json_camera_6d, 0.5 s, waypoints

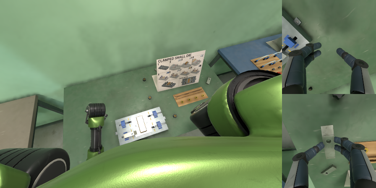R 708 12 873, 0 43 90, -95 28 -13, 21, tips 0 -19 144, 12 19 146, -12 19 146. L -290 154 733, 1 44 90, -90 -39 19, 40, tips 0 29 146, 12 -28 147, -12 -28 147. Base. Camera 855, 0 -43 -90
{"right": {"position": [0.708, 0.012, 0.873], "rotation": [0.303, 0.860, -0.411, -0.953, 0.276, -0.126], "gripper": 0.021, "thumb": [0.000, -0.019, 0.144], "index": [0.012, 0.019, 0.146], "middle": [-0.012, 0.019, 0.146]}, "left": {"position": [-0.290, 0.154, 0.733], "rotation": [-0.432, 0.812, -0.393, -0.902, -0.386, 0.193], "gripper": 0.040, "thumb": [0.000, 0.029, 0.146], "index": [0.012, -0.028, 0.147], "middle": [-0.012, -0.028, 0.147]}, "base": [0.000, 0.000, 0.000]}

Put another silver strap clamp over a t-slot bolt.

{"right": {"position": [0.494, 0.005, 0.848], "rotation": [0.432, 0.815, -0.387, -0.902, 0.390, -0.184], "gripper": 0.006, "thumb": [0.000, 0.009, 0.129], "index": [0.012, -0.006, 0.136], "middle": [-0.012, -0.005, 0.136]}, "left": {"position": [-0.291, 0.154, 0.733], "rotation": [-0.432, 0.812, -0.392, -0.902, -0.386, 0.194], "gripper": 0.040, "thumb": [0.000, 0.029, 0.146], "index": [0.012, -0.028, 0.146], "middle": [-0.012, -0.028, 0.147]}, "base": [0.000, 0.000, 0.000]}
